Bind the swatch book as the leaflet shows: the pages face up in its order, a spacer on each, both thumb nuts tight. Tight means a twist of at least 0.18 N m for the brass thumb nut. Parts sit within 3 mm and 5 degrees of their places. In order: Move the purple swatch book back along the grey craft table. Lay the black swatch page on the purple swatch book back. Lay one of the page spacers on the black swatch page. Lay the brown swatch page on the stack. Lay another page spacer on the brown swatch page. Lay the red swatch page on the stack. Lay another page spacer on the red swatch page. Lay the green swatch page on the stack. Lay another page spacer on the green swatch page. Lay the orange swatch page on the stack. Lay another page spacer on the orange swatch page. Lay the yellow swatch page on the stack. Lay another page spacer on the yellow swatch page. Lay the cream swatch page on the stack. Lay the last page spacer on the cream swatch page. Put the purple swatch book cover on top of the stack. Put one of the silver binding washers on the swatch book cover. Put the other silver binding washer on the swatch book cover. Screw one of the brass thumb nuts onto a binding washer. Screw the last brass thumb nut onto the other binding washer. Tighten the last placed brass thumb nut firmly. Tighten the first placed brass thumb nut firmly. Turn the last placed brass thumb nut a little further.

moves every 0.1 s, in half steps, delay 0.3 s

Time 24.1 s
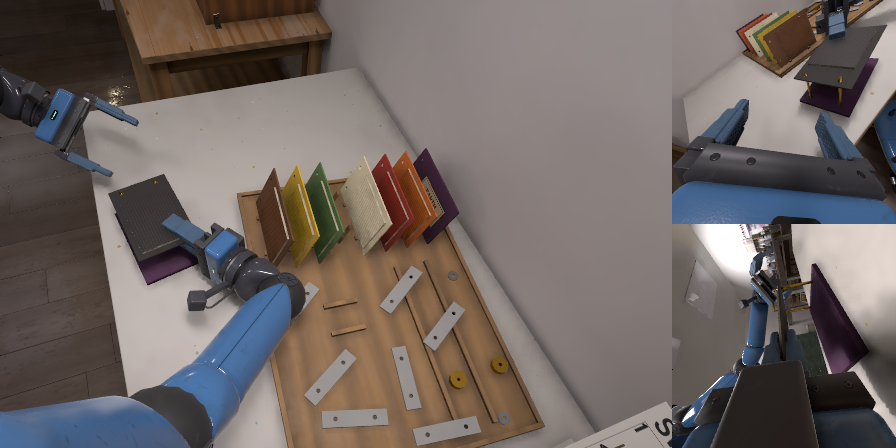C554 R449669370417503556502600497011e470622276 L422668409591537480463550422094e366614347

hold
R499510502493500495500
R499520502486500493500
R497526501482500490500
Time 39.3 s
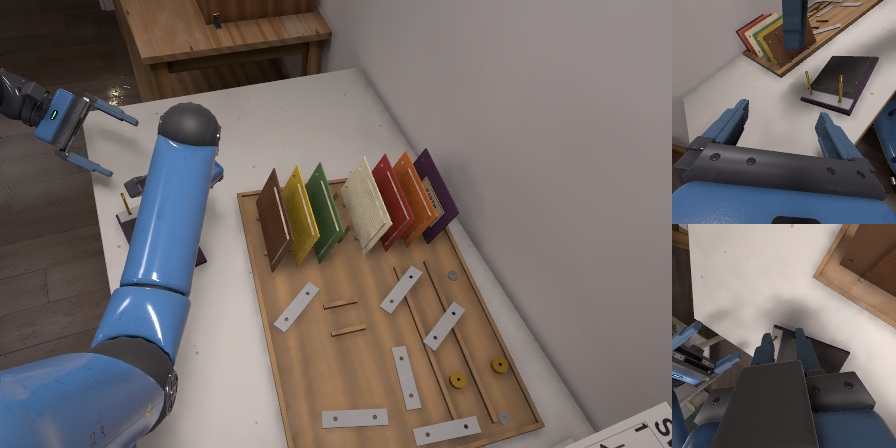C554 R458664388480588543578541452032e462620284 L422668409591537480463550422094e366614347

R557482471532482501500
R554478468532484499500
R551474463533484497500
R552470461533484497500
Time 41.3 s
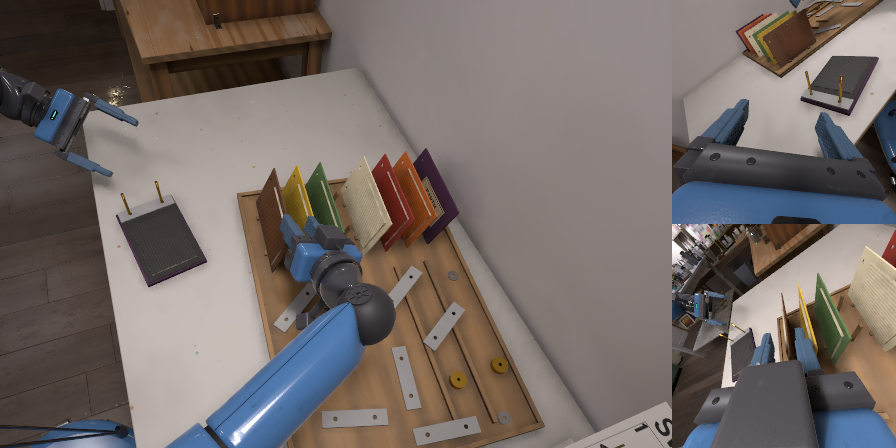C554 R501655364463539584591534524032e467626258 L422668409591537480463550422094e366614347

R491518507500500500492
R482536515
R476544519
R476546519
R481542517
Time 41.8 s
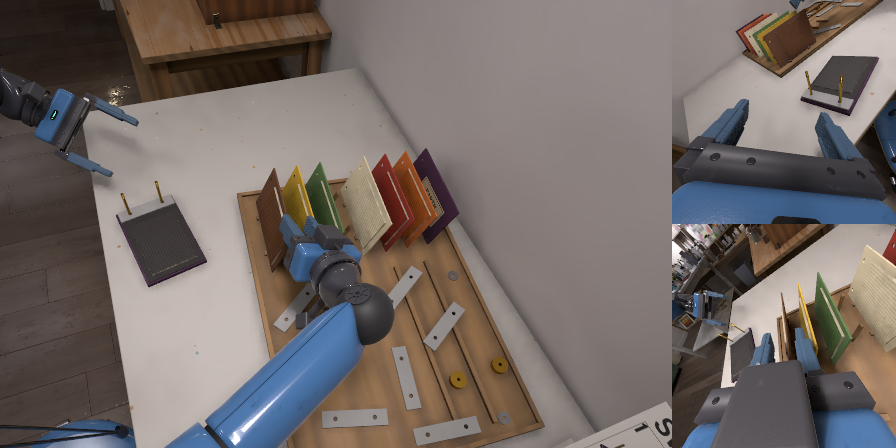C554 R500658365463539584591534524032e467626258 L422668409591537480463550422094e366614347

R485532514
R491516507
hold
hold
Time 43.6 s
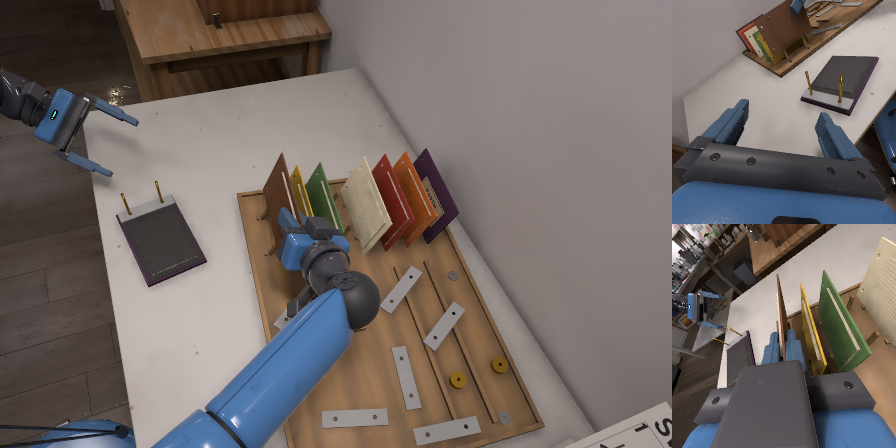C554 R500655371463539584591535524011e470625262 L422668409591537480463550422094e366614347

R458516498489492532500
R448522497488492534500
R446520496488492534500
R444516495488490534500
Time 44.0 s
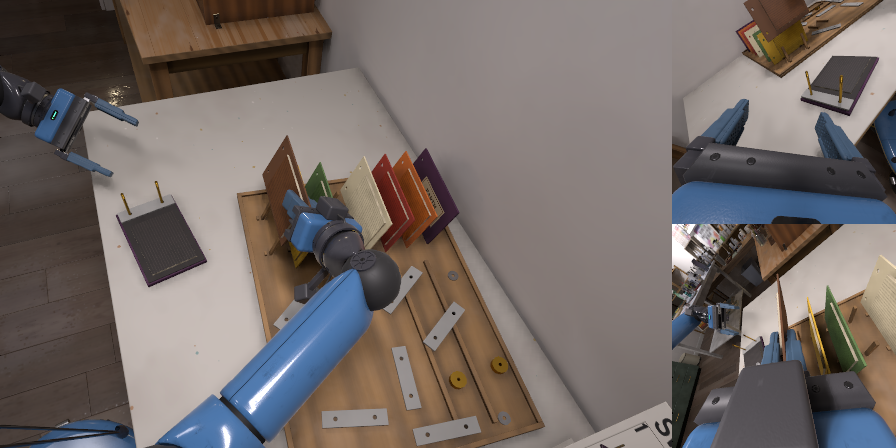C554 R497650372454538580583549524011e472625264 L422668409591537480463550422094e366614347

R443514493486490533500
R443514493487490531500
R443512493487490531500
R444510491486490533500
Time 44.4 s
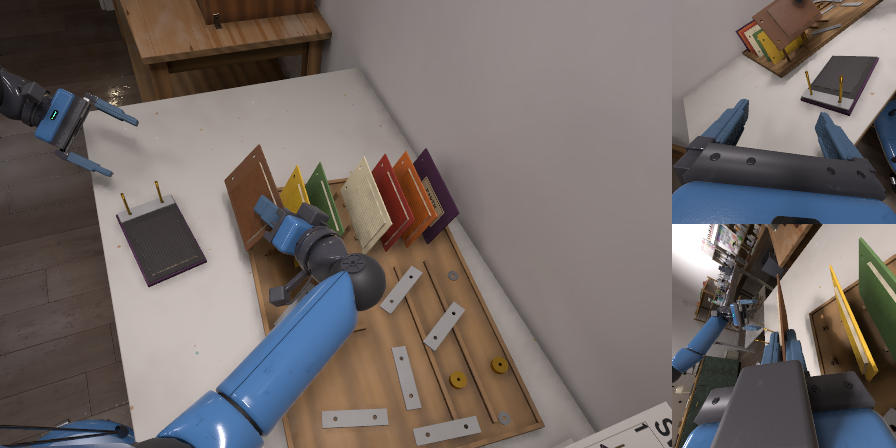C554 R486654371441532574568569524011e471625265 L422668409591537480463550422094e366614347

R444508491486490533500
R442508490484490533500
R441508492484492533500
R442506490484492533500
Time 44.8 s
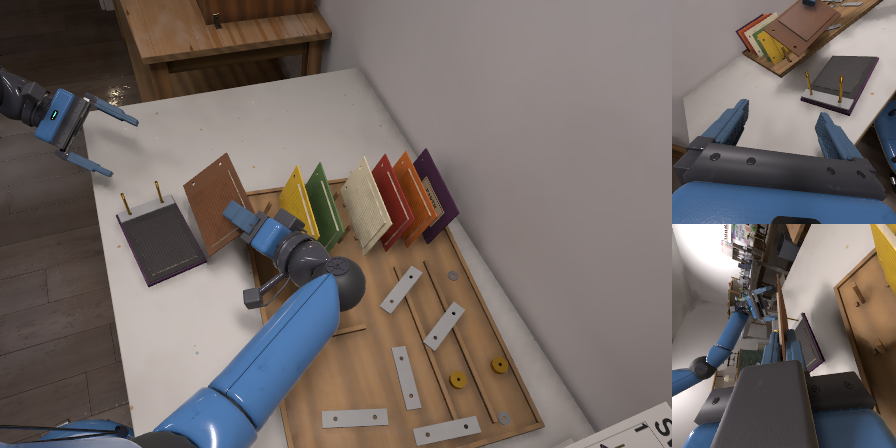C554 R472657369428522565544588519011e471624267 L422668409591537480463550422094e366614347

R440506489484492533500
R446510491485494531500
R456514493484496528500
R473520497489498519500
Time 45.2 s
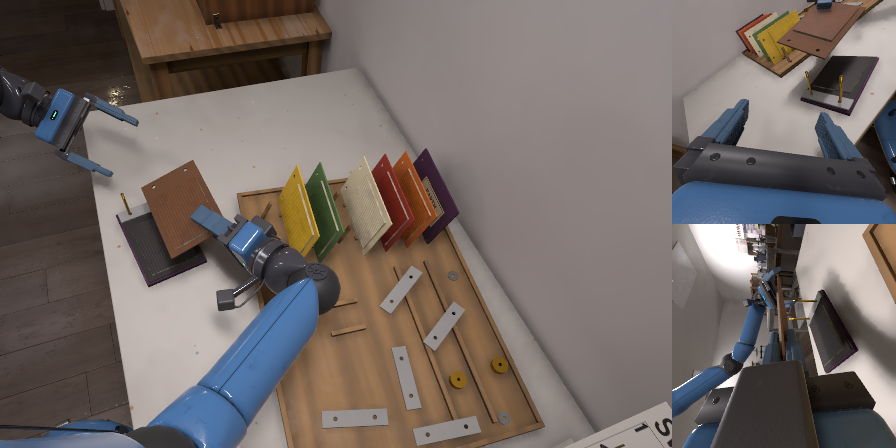C554 R459659367419510558519598509011e469624268 L422668409591537480463550422094e366614347

R490524499495500509500
R498516499
hold
hold
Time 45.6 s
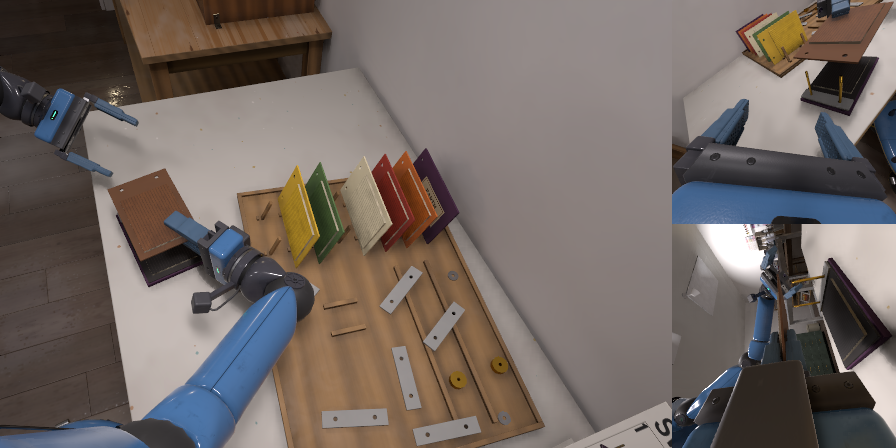C554 R451663366417501556501600500011e469624271 L422668409591537480463550422094e366614347

hold
hold
hold
hold
hold
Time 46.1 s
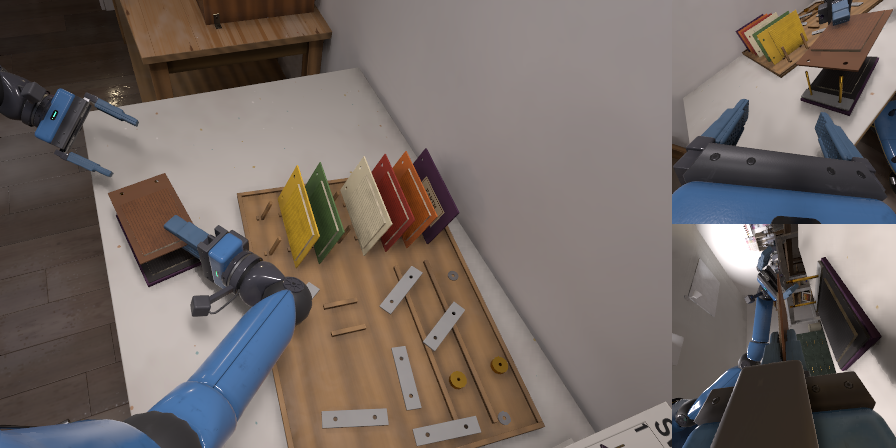C554 R451664366417501556501600499011e469624271 L422668409591537480463550422094e366614347

hold
R499504504499500502500
R497508508
R495510507498500499500
R495510507
R498506506
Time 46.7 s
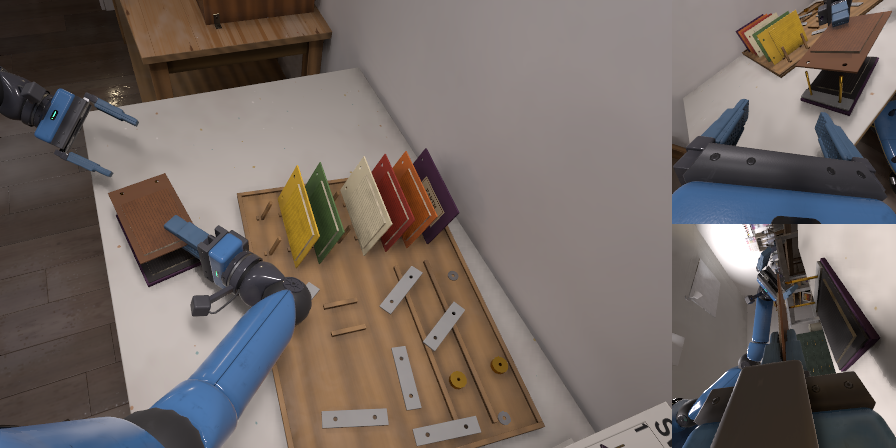C554 R450665367417501556500600499011e469623271 L422667409591537480463550422094e366614347

R499504504
R499506504
R497508503
R497508501496502499500
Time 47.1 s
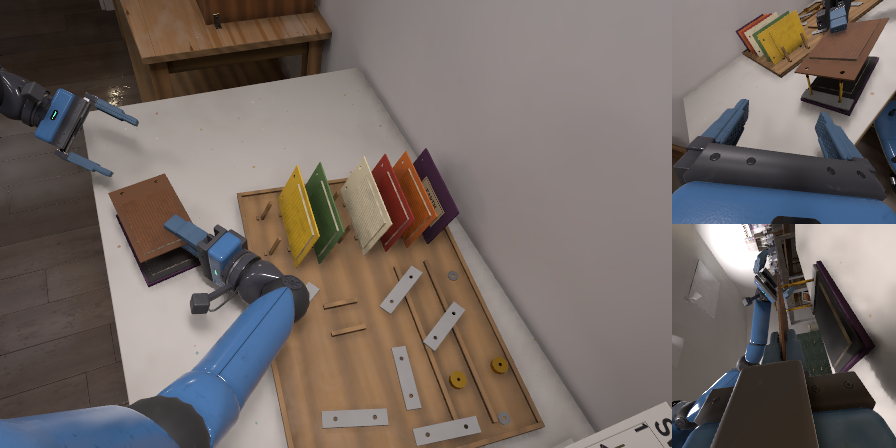C554 R450667368417501556500600498011e470623274 L422668409591537480463550422094e366614347

R500508500495500496500
R501504498497500497500
R501502498498500499500
hold
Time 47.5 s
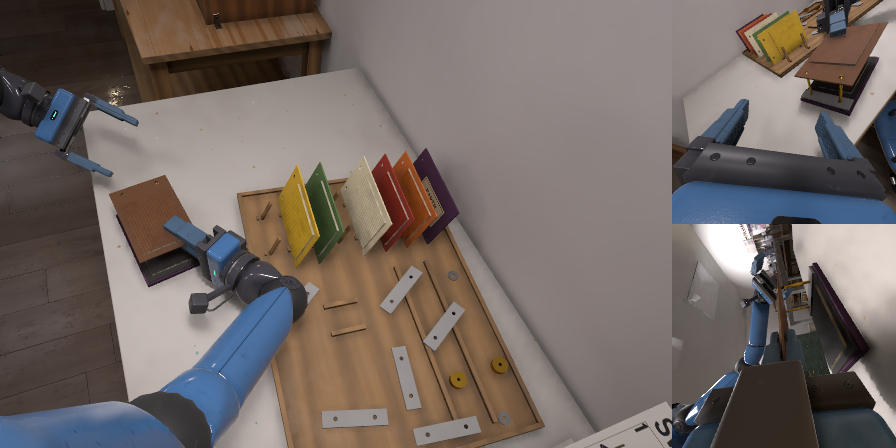C554 R449669368417503556502600496011e470622275 L422668409591537480463550421094e366614347

hold
hold
R500508500493500495500
R499518502487500493500
R499524502484500490500
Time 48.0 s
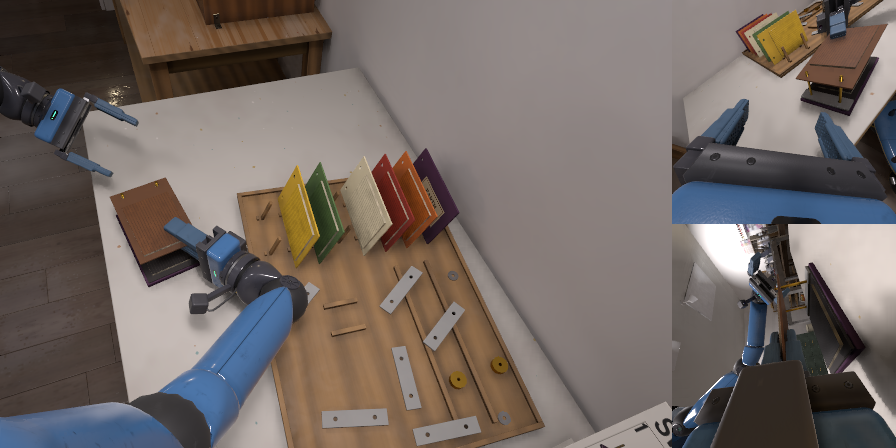C554 R449669368417504556502600496011e470622275 L422668409591537480463550422094e366614347

R499526502484500490500
R499522502486500491500
R499514502489500494500
hold
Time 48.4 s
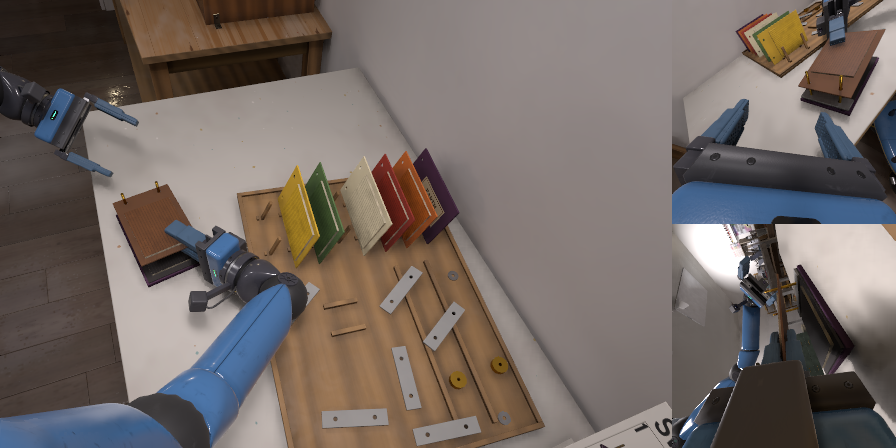C554 R449673369418514555508599486011e470623275 L422668409591537480463550422094e366614347

hold
hold
R500502500500500500515
R500502500500500500513
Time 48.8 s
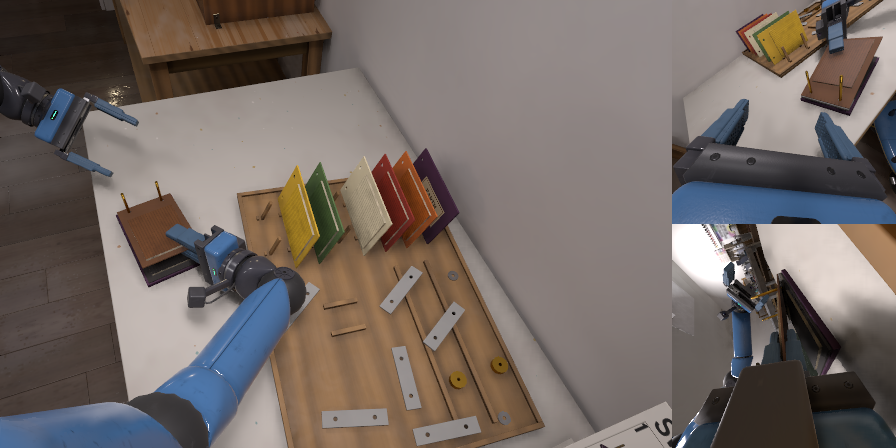C554 R449676369418520554511597480011e470623275 L422668409591537480463550422094e366614347

hold
hold
R501498496
R512498477
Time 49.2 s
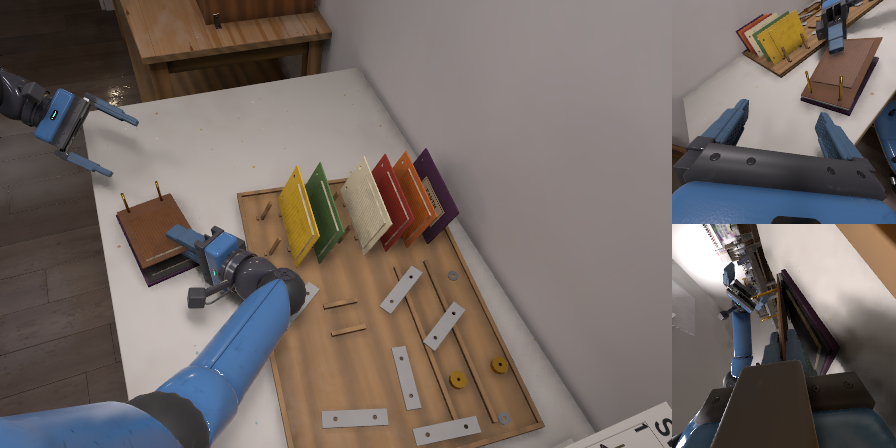C554 R449676369418520554511598481023e470622275 L422668409591537480463550422094e366614347

R526500456
R533498444
R533498444499500497500
R526500462498500489500
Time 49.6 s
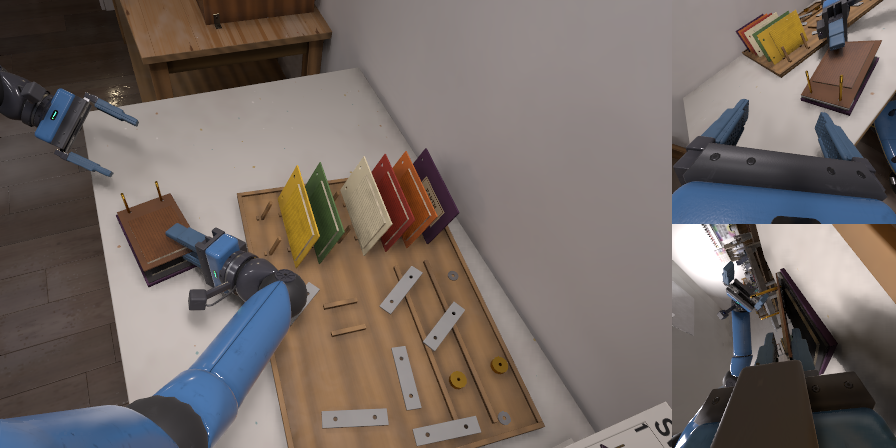C554 R451676366418520554511597480024e469624271 L422668409591537480463550421094e366614347

R521500484495498479500
R522498497493498472500
R530496500492498468500
R540494495489498466500
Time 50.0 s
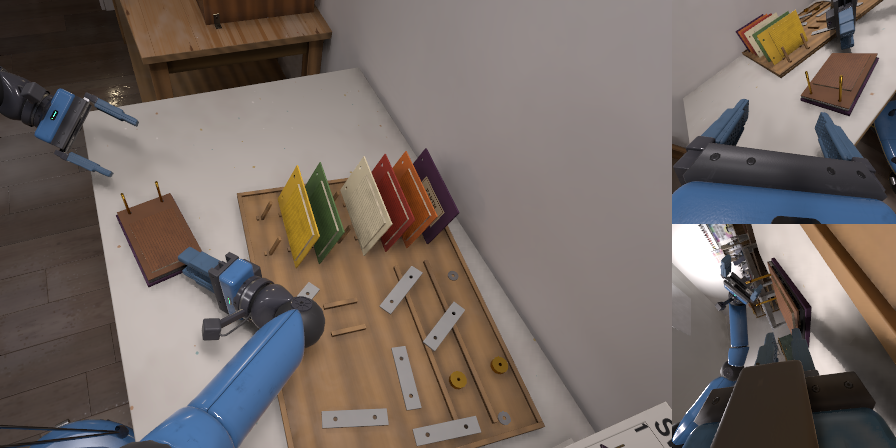C554 R458676356420526554517596479024e467625263 L422667409591537480463550422094e366614347

R546492491487498466500
R549490488484498467500
R550490484483498469500
R550490484481498470500
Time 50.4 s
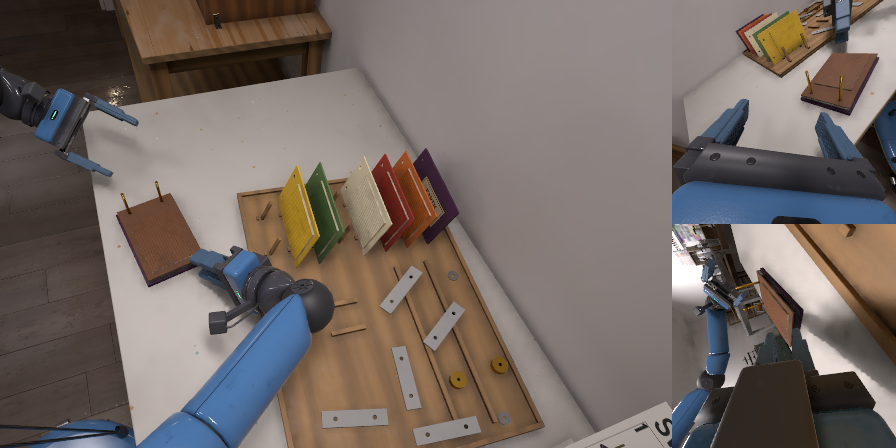C554 R465675355428549550540587472024e466626260 L422668409591537480463550422094e366614347

R548492483481498470500
R550494484481498470500
R552498484478500471500
R550502484478500471500
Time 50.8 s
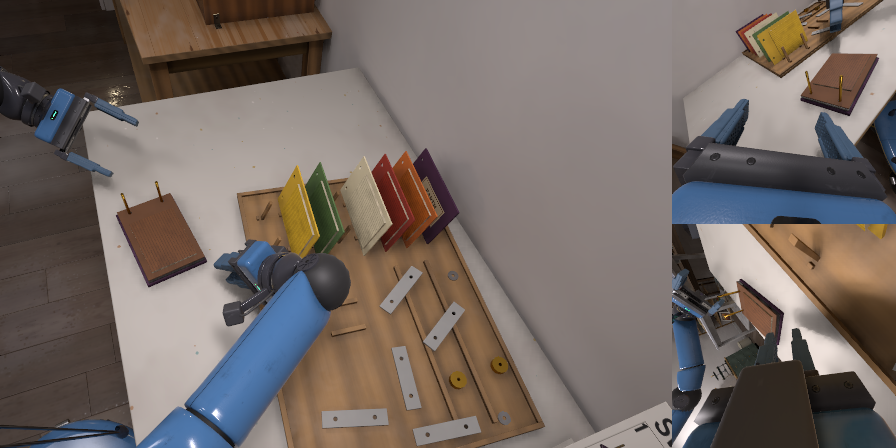C554 R476673351442571541560571462024e467626261 L422668409591537480463550422094e366614347

R550502484478500471500
R548502483478502471500
R546500482478502471500
R543496481478502471500
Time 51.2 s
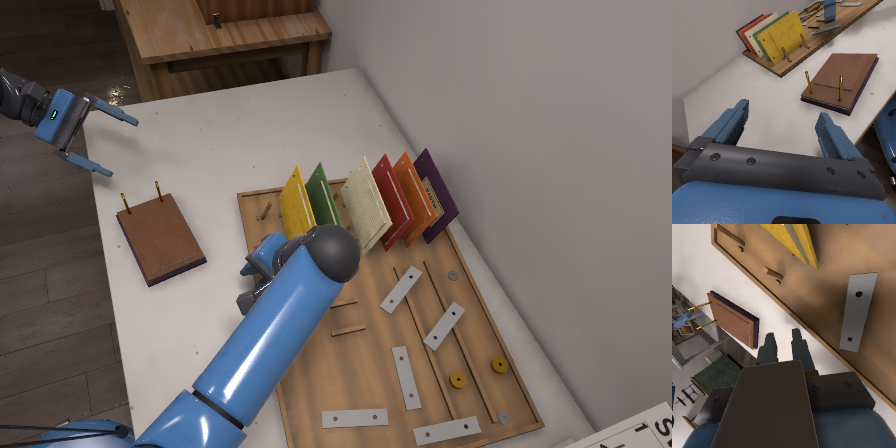C554 R487673348458586530572552454024e468625264 L422668409591537480463550422094e366614347

R541494480478502471500
R534494482478502471500
R529494485480504472500
R518504491486502480500
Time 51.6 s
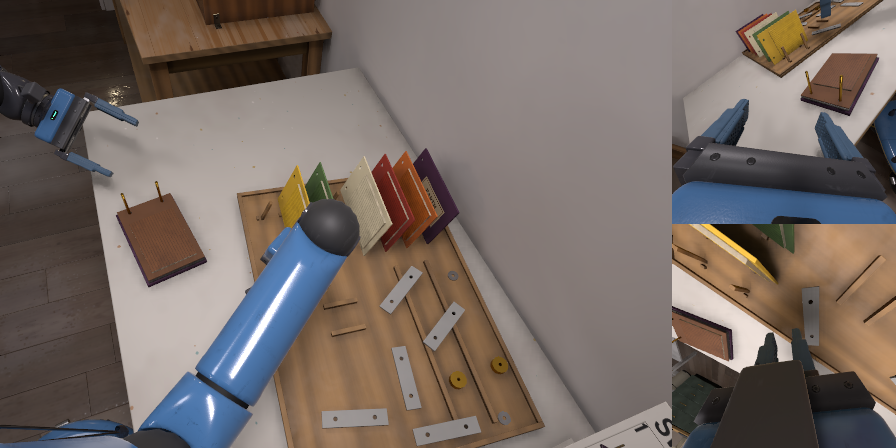C554 R498673344481597513581523446024e469624268 L422668409591537480463550422094e366614347

R508516494493500489500
R501512496498500495500
R501504498
R500500500
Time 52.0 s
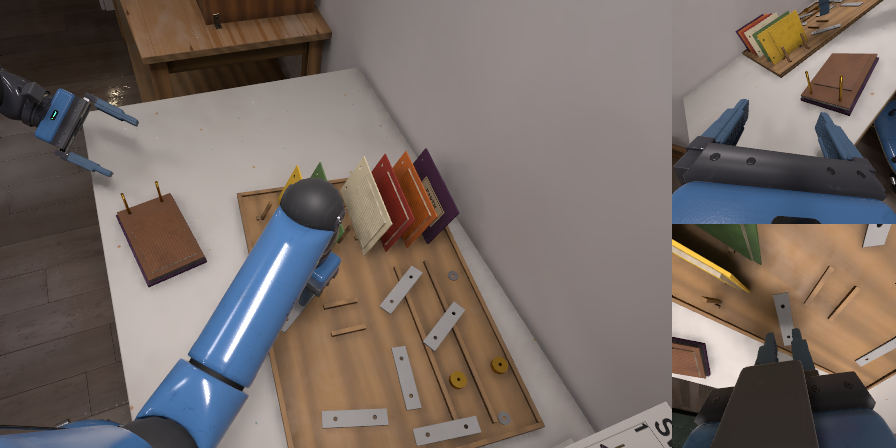C554 R504673341498600501582502443024e469624270 L422668409591537480463550422094e366614347

hold
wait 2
R500512500500502500512
R499524502
R497526501
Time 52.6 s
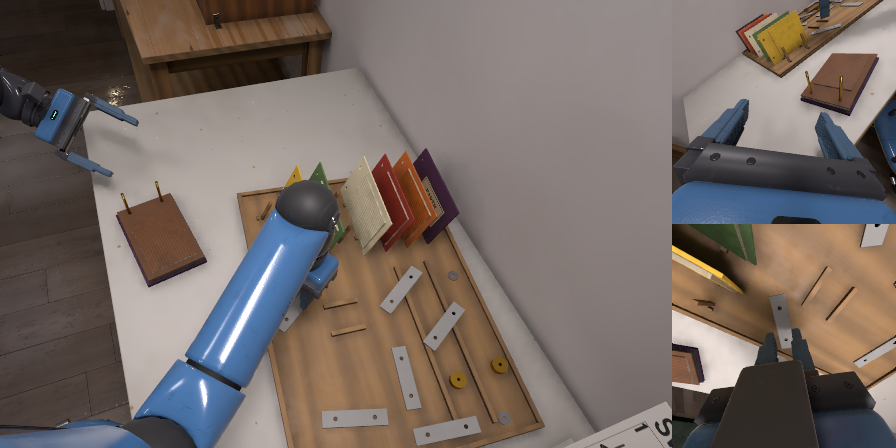C554 R504674341500600500582500443024e469624269 L422668409591537480463550422094e366614347

R500522500
R501522498
R500522500
R498522499
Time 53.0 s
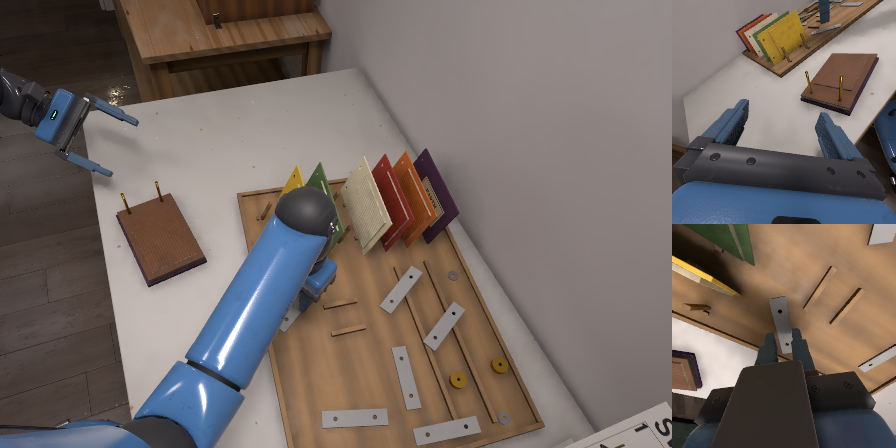C554 R504679341500600500582500442029e468624269 L422668409591537480463550422094e366614347

R500520500
hold
R500502500
hold
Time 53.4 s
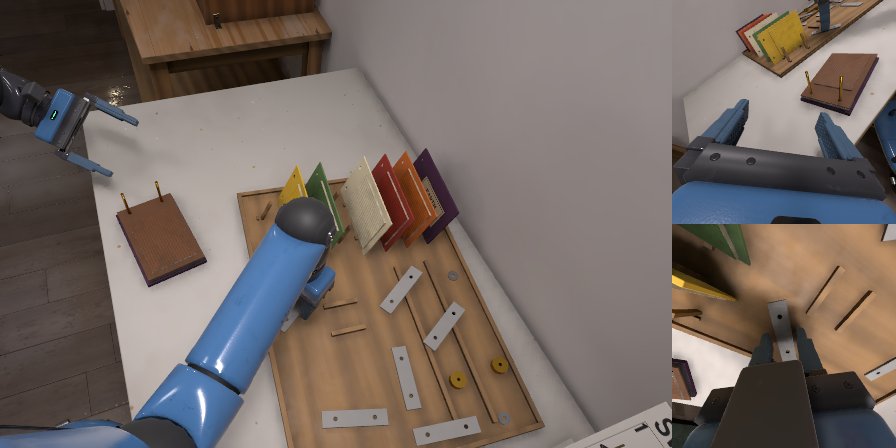C554 R504683341500600500582500442036e468624269 L422668409591537480463550422094e366614347

hold
R500498500500500500464
hold
R500500500
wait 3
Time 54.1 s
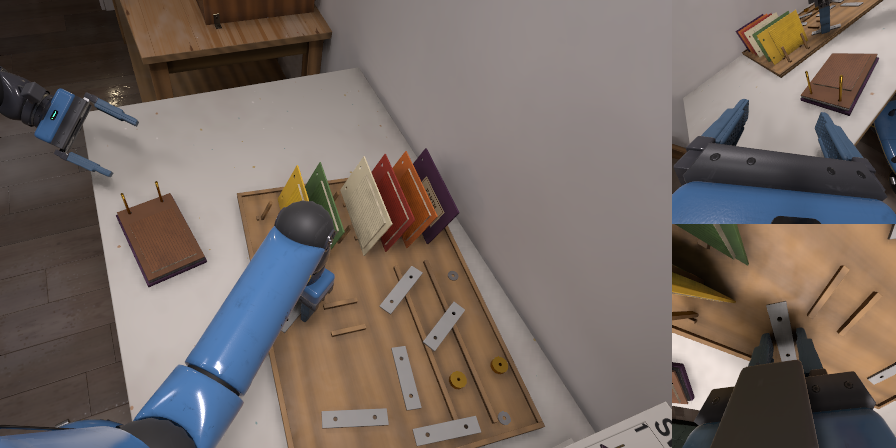C554 R504685341500600500582500442036e468624269 L422668409591537480463550422094e366614347

R500494500
R495472502500502500500
R485454507500504500500
R453460519500510500500
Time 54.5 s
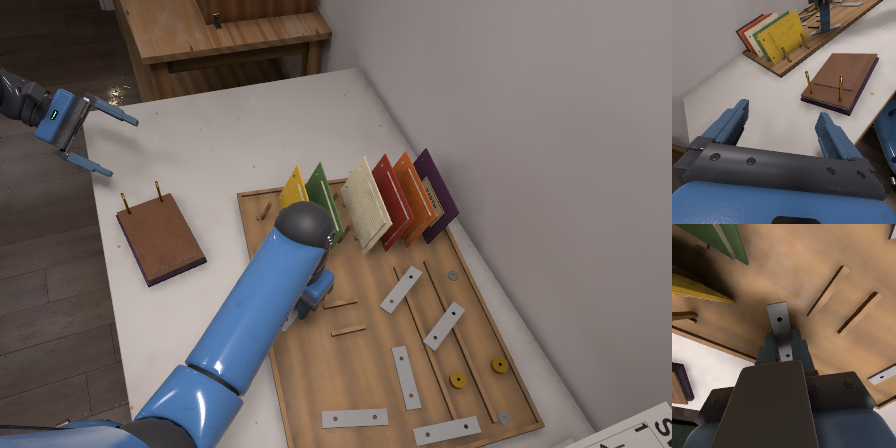C554 R504685341500600500582500442023e468624269 L422668409591537480463550422094e366614347

R423472532500516500500
R409480540500516500500
R409484547500514500500
R412484550500512500500
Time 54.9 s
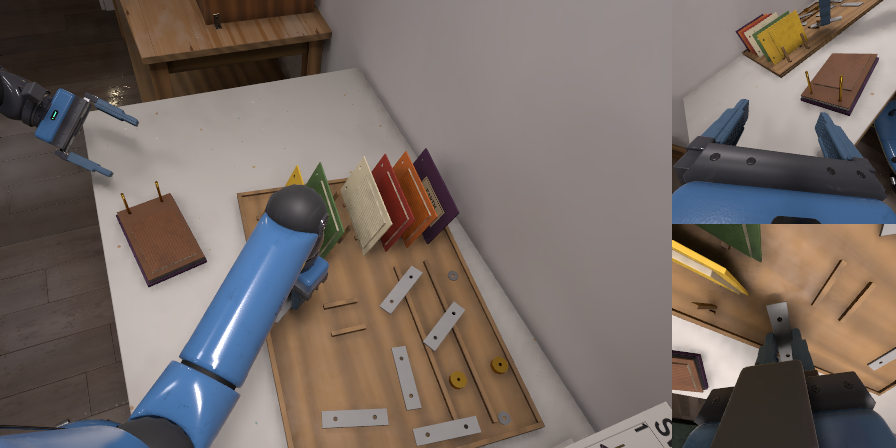C554 R496677344500600500578500437023e466624270 L422668409591537480463550422094e366614347

R416482553501512503500
R417482555501512503500
R418480558502512501500
R418478558502512501500
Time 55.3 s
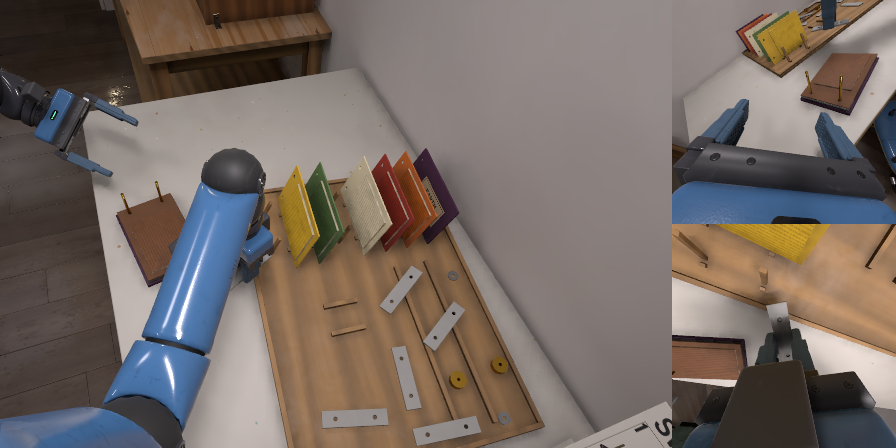C554 R476673355501600500571499430023e463622277 L422668409591537480463550422094e366614347

R418478558501512503500
R418478558499512502500
R419478556499512502500
R422478553502514501500
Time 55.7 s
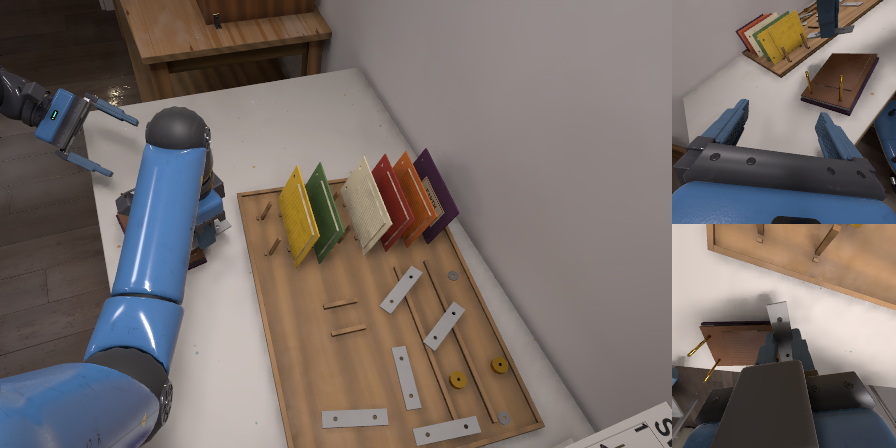C554 R458669368501600501564500423023e457618289 L422668409591537480463550422094e366614347

R428480549502516501500
R453496532499512502500
R478512514499506502500
R494512504
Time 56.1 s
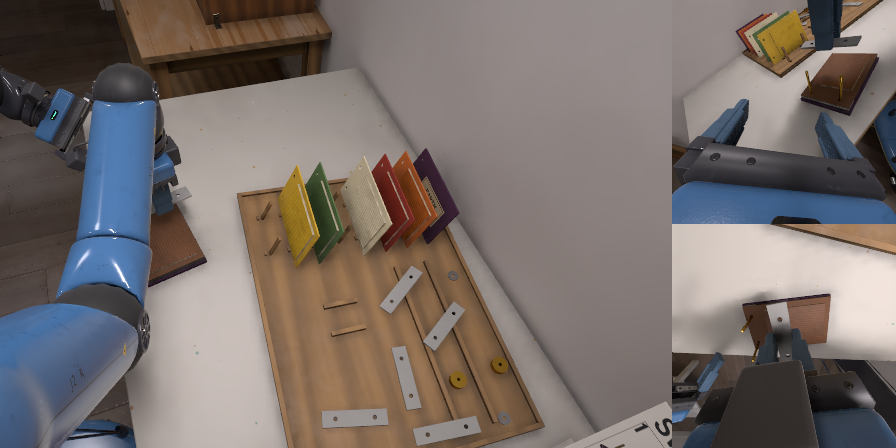C554 R440664380500600500555500417023e450609302 L422668409591537480463550422094e366614347

hold
R503500499
hold
hold
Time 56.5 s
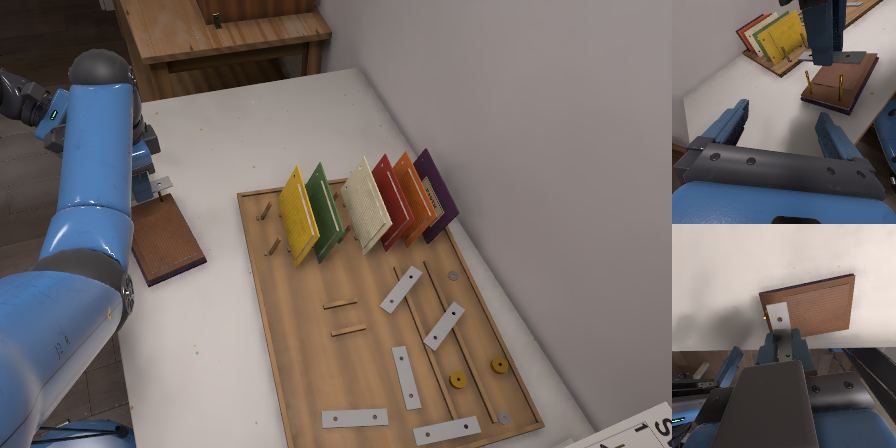C554 R435666383500600500552500414023e449608304 L422668409591537480463550421094e366614347

hold
hold
hold
hold
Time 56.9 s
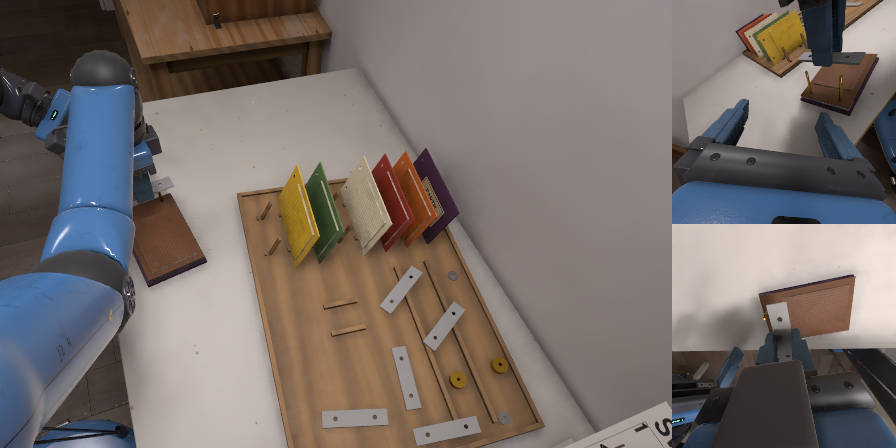C554 R435666383500600500552500414023e449608304 L422668409591537480463550422094e366614347

R492502510
R484506522499500497500
R484508522
R488510515
R493510508
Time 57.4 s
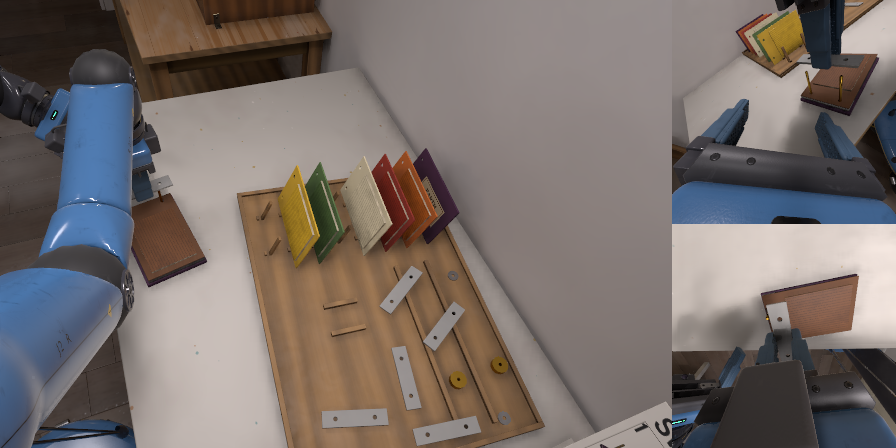C554 R434666385500600500552500414023e449607305 L422667409591537480463550422094e366614347

R497510501
R501508498
R501508498
R500508500
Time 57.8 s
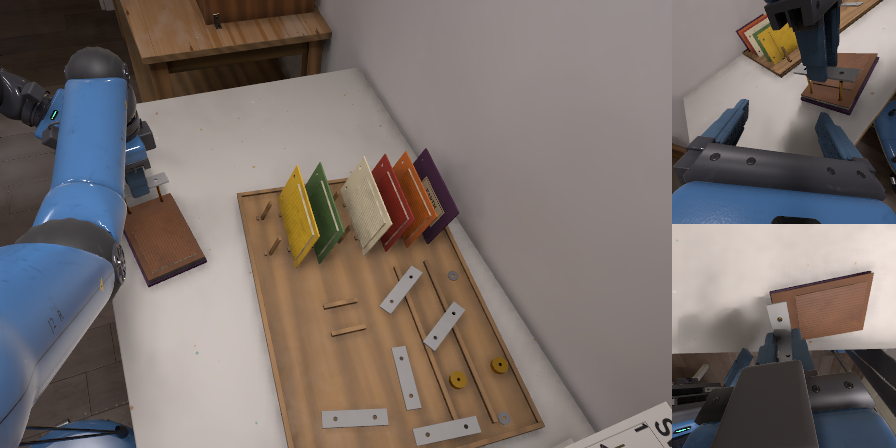C554 R432669388501600499552499414023e447603310 L422668409591537480463550422094e366614347

hold
R500502500
hold
hold
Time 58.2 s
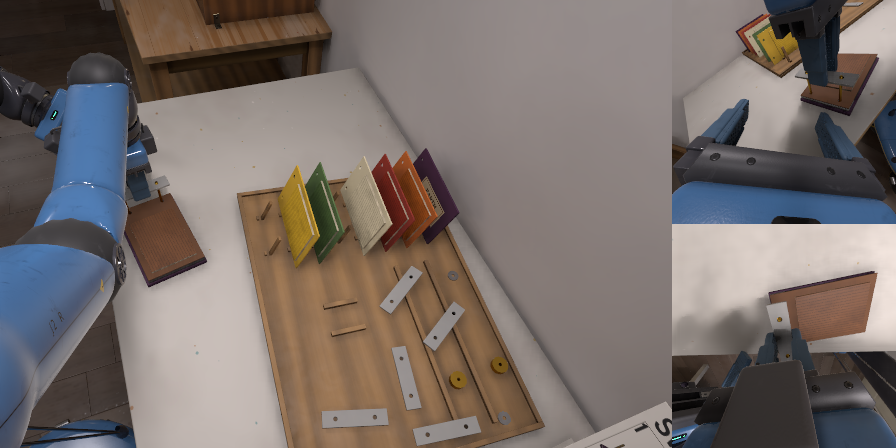C554 R432671387501600499552499414023e447603310 L422668409591537480463550422094e366614347

hold
R500514500
R500530500
R500534500
R500534500
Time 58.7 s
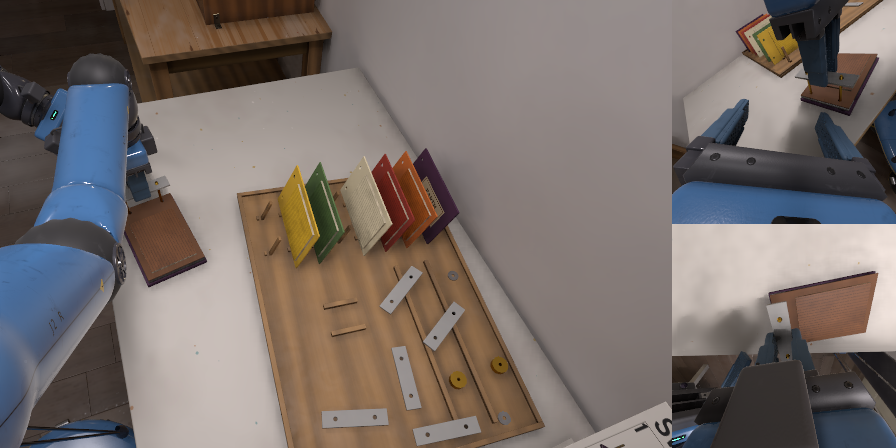C554 R432671388501600499552499414023e447602310 L422668409591537480463550422094e366614347

R500532500
R500526500
R500514500
hold
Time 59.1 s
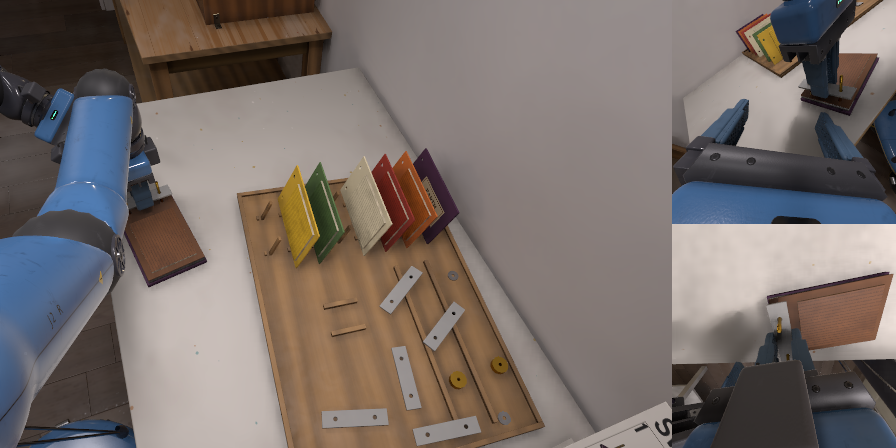C554 R432679388501600499552499414023e446600312 L422668409591537480463550422094e366614347

hold
R499500497500500500514
R499500497500500500509
hold
hold
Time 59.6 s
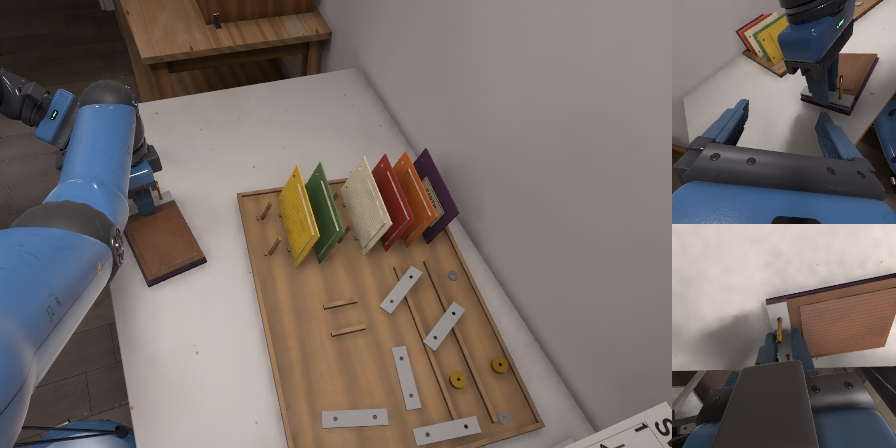C554 R432682388501600499552499414023e446600313 L422668409591537480463550422094e366614347

hold
hold
hold
hold
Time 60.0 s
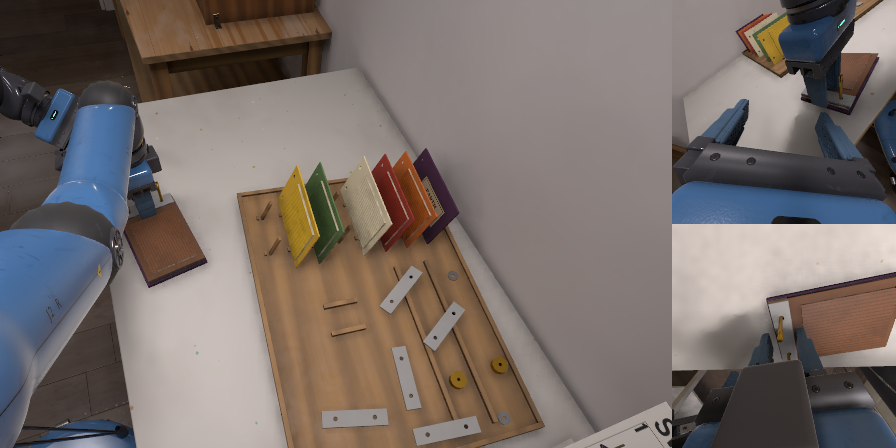C554 R432682387501600499552499414037e446600313 L422668409591537480463550422094e366614347

R500494500
R500468500
R502440501
R506432502502496501500
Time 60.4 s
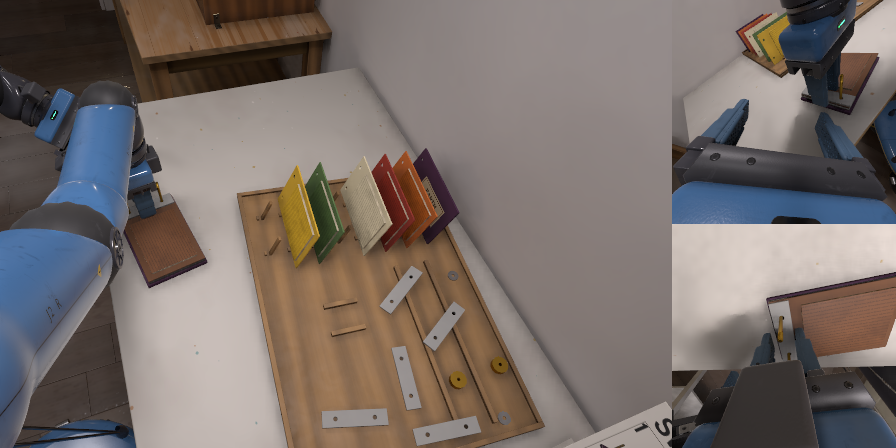C554 R432682387501600499552499414032e446600312 L422668409591537480463550422094e366614347

R513440505505490504500
R531462513510480508500
R555484519513472511500
R576494520515470512500
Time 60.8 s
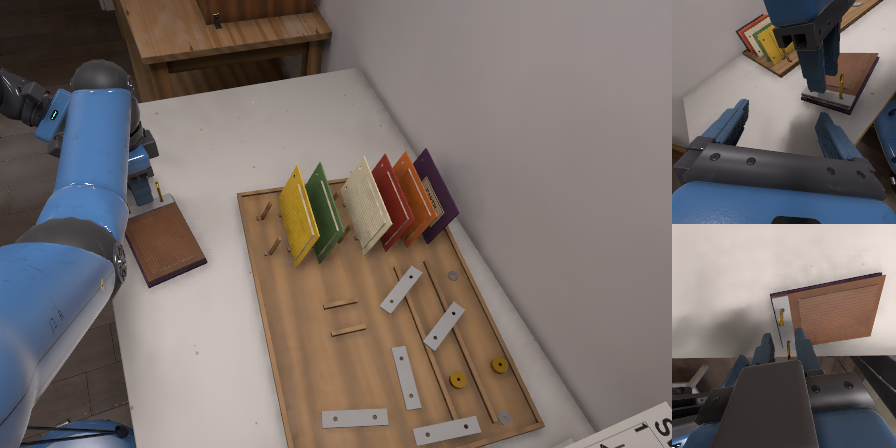C554 R433670388500600501554501416032e448604309 L422668409591537480463550422094e366614347

R587498518515470512500
R594500516515472512500
R598498511518472510500
R599500507520472509500
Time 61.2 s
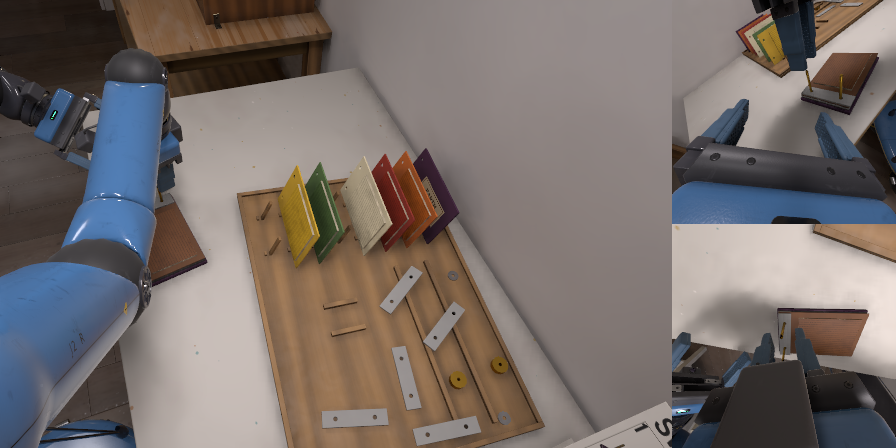C554 R446666392491599510569514429032e457607306 L422668409591537480463550422094e366614347

R596500504518474509500
R577498504515480505500
R552498502511486504500
R525500500
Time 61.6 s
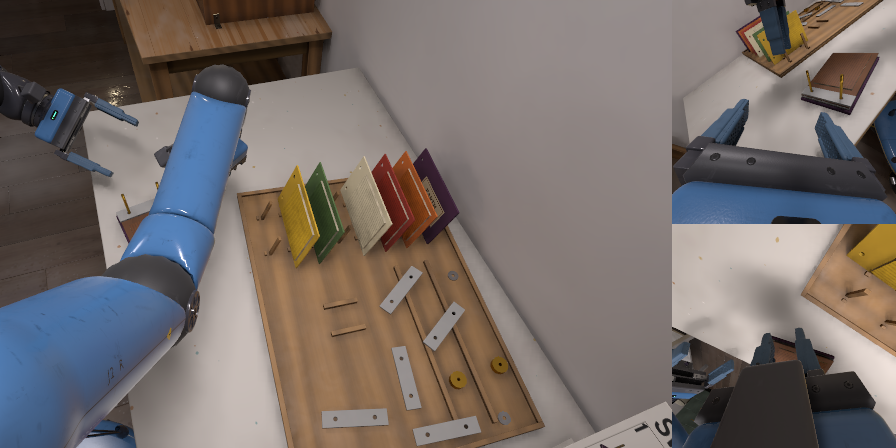C554 R468666394479596520581529448032e469608303 L422668409591537480463550422094e366614347

hold
R498498499
hold
hold
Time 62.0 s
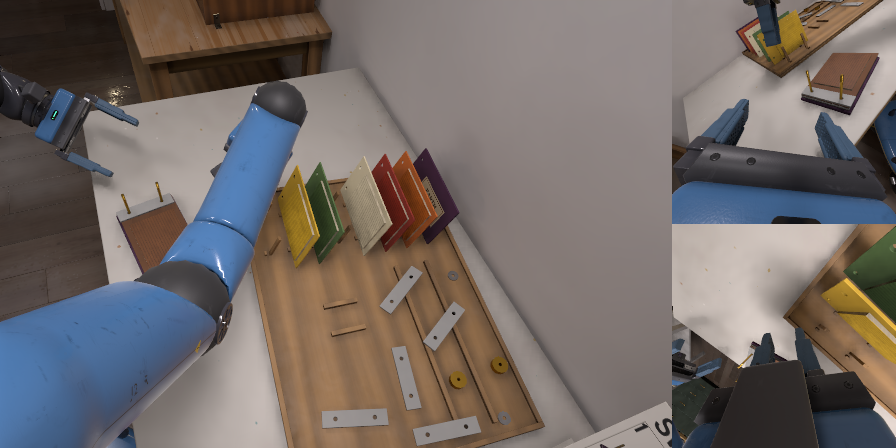C554 R478666395474593525584534458032e473608303 L422668409591537480463550422094e366614347

B504503500
B510507500
B516512500
R500504506500500500500 B522515500
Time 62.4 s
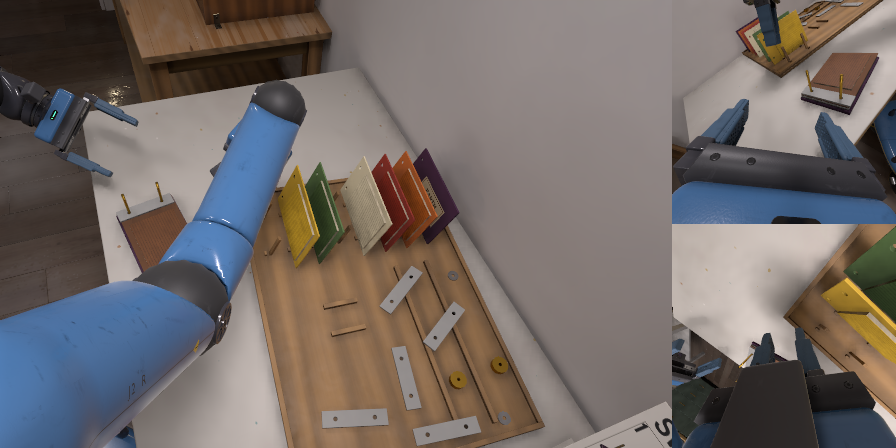C554 R478666395475594525584534458032e472608304 L422667409591537480463550422094e366614348

B526518500
B528520500
B528520500
B526518499
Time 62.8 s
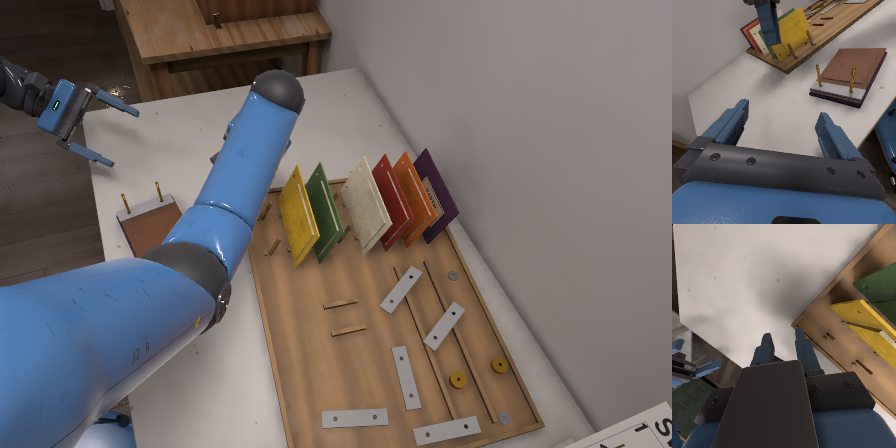C554 R477666404475593525584534458032e471608314 L421667419591537480463550422094e364614359

B522516499
B517513500
B511508500
hold
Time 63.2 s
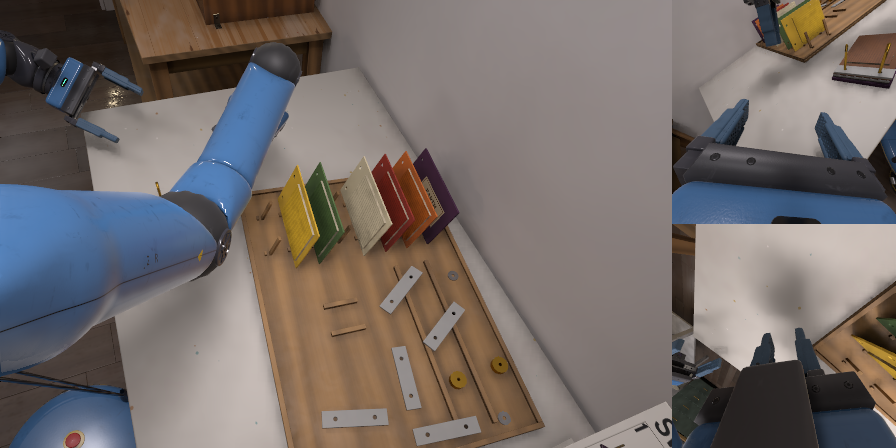C554 R475666419475594525584534457032e470608328 L419668434591537480463549421094e363614373

hold
hold
hold
hold
